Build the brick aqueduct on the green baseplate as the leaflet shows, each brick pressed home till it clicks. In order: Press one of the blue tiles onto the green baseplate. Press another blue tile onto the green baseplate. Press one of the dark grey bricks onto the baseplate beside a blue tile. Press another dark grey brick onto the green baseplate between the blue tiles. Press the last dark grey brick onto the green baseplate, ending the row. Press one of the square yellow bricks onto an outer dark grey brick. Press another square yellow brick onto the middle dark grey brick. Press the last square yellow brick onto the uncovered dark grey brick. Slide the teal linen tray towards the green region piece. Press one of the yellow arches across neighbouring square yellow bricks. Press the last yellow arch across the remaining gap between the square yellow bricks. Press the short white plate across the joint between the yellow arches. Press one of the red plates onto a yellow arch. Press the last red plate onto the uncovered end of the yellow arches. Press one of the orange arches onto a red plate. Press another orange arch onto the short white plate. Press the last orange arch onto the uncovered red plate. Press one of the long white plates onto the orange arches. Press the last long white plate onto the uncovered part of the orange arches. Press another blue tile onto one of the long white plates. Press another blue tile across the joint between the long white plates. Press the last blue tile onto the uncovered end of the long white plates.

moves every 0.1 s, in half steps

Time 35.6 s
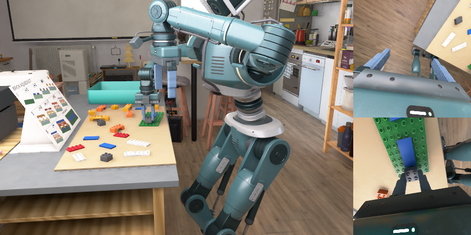C517 R462615617500600500600500492031e485541685 L489551473500600501466499594110e553516439

hold
hold
R499506498
R499510498
R500512500
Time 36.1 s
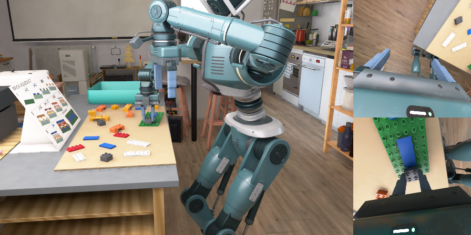C517 R462616616500600500600500492031e485541684 L489551473500600501466499594110e553516439

R500510500
R501506502
R504504505
hold
